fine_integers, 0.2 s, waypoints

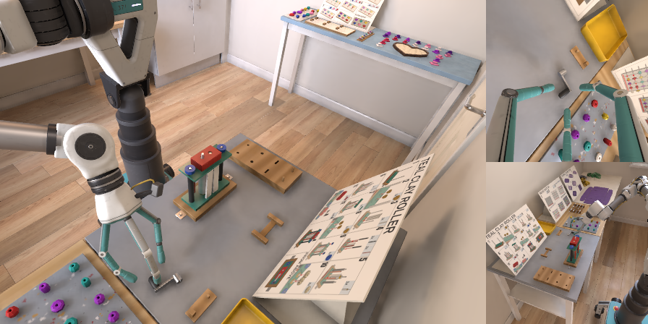R 557 -338 43, 53 -8 -84, 29 -92 27, 61, tips 0 -37 200, 32 18 199, -32 19 199. Base. Camera 835 -450 637, -41 60 -69, 76 64 10
55733,-33769,4295,27957,5296,7886,6078,0,-3703,19999,3152,1841,19931,-3173,1871,19924,0,0,0

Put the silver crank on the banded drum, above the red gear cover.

55793,-33733,4225,27930,5260,7937,6054,0,-3685,19997,3179,1850,19935,-3122,1905,19930,-1,36,0
